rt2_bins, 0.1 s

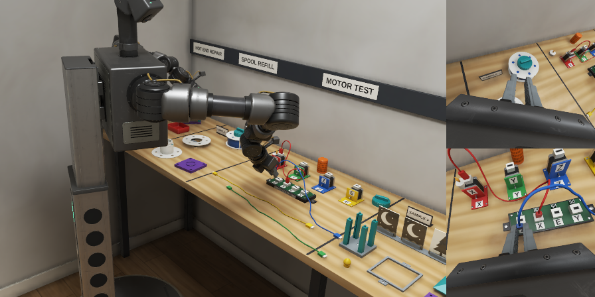R 576 -109 862, 63 22 -74, 32 -95 0, 12. L 510 406 994, 74 -20 -65, -26 -96 0, 18. Base. Camera -230 -1497 1615, 36 85 -38, 93 -38 3

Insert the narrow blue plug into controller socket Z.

0 128 128 128 128 128 128 255 128 128 128 128 128 128 214 128 128 128
